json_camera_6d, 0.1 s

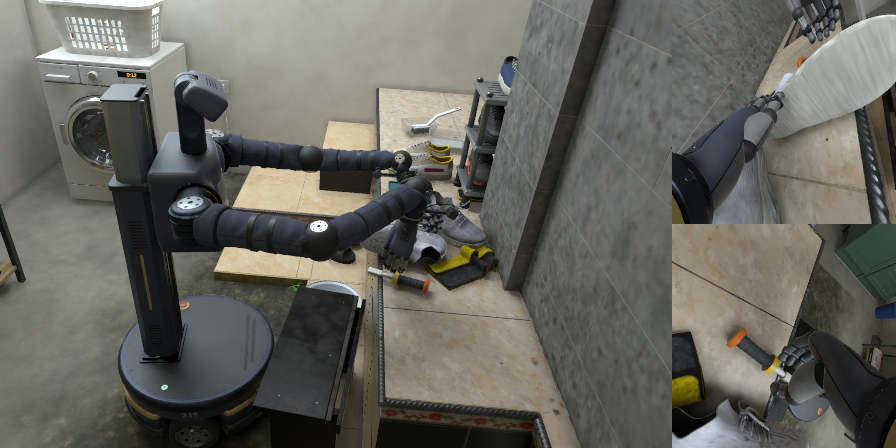R 182 104 1394, -5 54 84, -34 78 -52, 36, tips 15 22 124, 21 72 126, 4 73 126, -13 73 122, -27 74 109. L 253 8 1633, 3 93 36, -43 -32 85, 29, tips 55 -104 74, 27 -143 97, 4 -153 102, -18 -145 97, -40 -123 85. Base. Camera 1564, 6 -85 -53
{"right": {"position": [0.182, 0.104, 1.394], "rotation": [0.938, 0.315, -0.146, -0.344, 0.782, -0.520], "gripper": 0.036, "thumb": [0.015, 0.022, 0.124], "index": [0.021, 0.072, 0.126], "middle": [0.004, 0.073, 0.126], "ring": [-0.013, 0.073, 0.122], "little": [-0.027, 0.074, 0.109]}, "left": {"position": [0.253, 0.008, 1.633], "rotation": [-0.904, 0.176, -0.390, -0.427, -0.315, 0.847], "gripper": 0.029, "thumb": [0.055, -0.104, 0.074], "index": [0.027, -0.143, 0.097], "middle": [0.004, -0.153, 0.102], "ring": [-0.018, -0.145, 0.097], "little": [-0.040, -0.123, 0.085]}, "base": [0.000, 0.000, 0.000]}

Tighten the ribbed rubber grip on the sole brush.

{"right": {"position": [0.155, 0.105, 1.402], "rotation": [0.921, 0.378, -0.092, -0.354, 0.719, -0.598], "gripper": 0.036, "thumb": [0.015, 0.021, 0.124], "index": [0.021, 0.072, 0.126], "middle": [0.004, 0.072, 0.126], "ring": [-0.013, 0.073, 0.122], "little": [-0.027, 0.075, 0.109]}, "left": {"position": [0.253, 0.009, 1.633], "rotation": [-0.904, 0.177, -0.389, -0.427, -0.320, 0.846], "gripper": 0.029, "thumb": [0.055, -0.104, 0.074], "index": [0.027, -0.142, 0.098], "middle": [0.004, -0.154, 0.102], "ring": [-0.018, -0.145, 0.097], "little": [-0.040, -0.122, 0.085]}, "base": [0.000, 0.000, 0.000]}
